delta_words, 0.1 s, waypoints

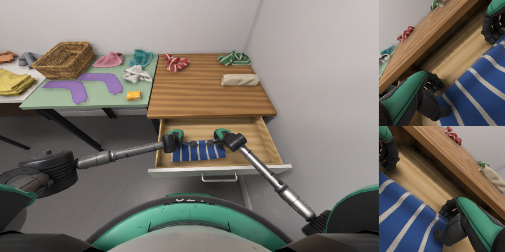R 161 646 335, 0 100 0, -10 0 100, 38, tips 16 22 124, 21 76 125, 4 75 125, -13 73 122, -27 75 109. L -54 647 331, 0 100 0, -11 0 -99, 46, tips 15 -16 124, 21 -77 125, 4 -77 125, -13 -78 121, -27 -80 109. Base. Head 0 52. Camera 1348, 0 82 57, 100 0 0

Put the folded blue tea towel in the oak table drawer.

R away 5 tipaway 0 close 5t499503500i500498500m500498499r500497500l500497500 L away 4 tipaway 0 open 1t500501500i500499500m500499500r500500500l500500500 B501500500
